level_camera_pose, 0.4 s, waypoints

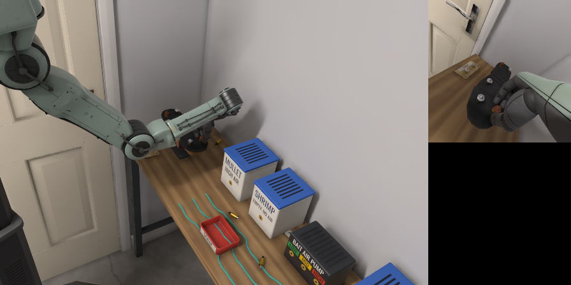R 36 893 1172, 0 100 0, -51 0 86, 22, tips 20 35 149, 31 76 150, 8 76 150, -13 50 70. Base. Camera 1014, 6 62 79, 100 -9 0
R509723543500600500449500586022t500500500i500500500m500500500r500500500 B500500500

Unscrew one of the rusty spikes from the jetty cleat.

R509724543500600499511501599022t499500500i500501500r500498509
